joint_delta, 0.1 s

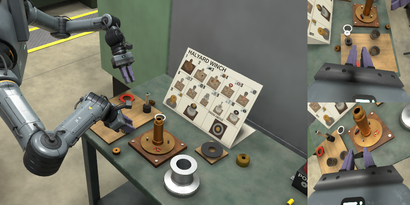R joints 59 61 -83 128 -36 -43 -59, 469 -158 134, 60 30 -74, 19 -95 -23, 29. L joints 32 44 -30 106 -71 -10 -127, 505 137 157, 26 -66 -71, -93 -36 0, 17. Torso joints 487. Base. Camera 344 -1228 1050, 16 79 -60, 98 -18 3

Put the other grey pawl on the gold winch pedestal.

R513472517477405498651472 L500500500500500500500500 B500500500
